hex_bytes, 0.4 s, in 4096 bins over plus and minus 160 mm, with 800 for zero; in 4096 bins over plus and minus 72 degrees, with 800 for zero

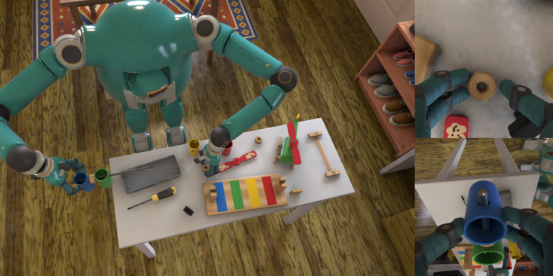R -368 1023 338, 37 93 7, -20 1 98, 36, tips 0 -27 145, 12 26 146, -12 26 146. L 63 1219 466, -17 98 -11, -49 2 87, 33, tips 0 26 145, 12 -24 147, -12 -24 146. Base. Camera 1238, 5 90 44, 100 -6 0

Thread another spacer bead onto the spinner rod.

800800800800800800D4D800800800800800800800800800800800800800800800D838007CF800800855800800854801800800800
